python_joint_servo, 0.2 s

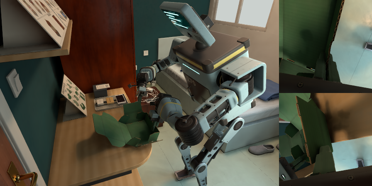R joints 39 58 -33 129 64 -53 57, 421 -180 851, 36 61 -71, -1 -76 -65, 0. L joints 94 19 -99 117 48 -89 11, 390 23 797, 30 -1 -95, -95 0 -30, 3. Torso joints 420. Base. Camera 709 795 1517, -25 -84 -49, -95 31 -3
right.servo_j([0.685, 1.011, -0.578, 2.255, 1.116, -0.934, 0.990])
right.gripper.move(0.000)
left.servo_j([1.636, 0.325, -1.721, 2.047, 0.830, -1.556, 0.200])
left.gripper.move(0.003)
torso.move(0.420)
base.move(0.000, 0.000, 0.000)

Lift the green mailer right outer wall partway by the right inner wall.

right.servo_j([0.734, 0.929, -0.612, 2.255, 1.051, -0.997, 1.042])
left.servo_j([1.639, 0.324, -1.723, 2.044, 0.837, -1.555, 0.188])
left.gripper.move(0.000)
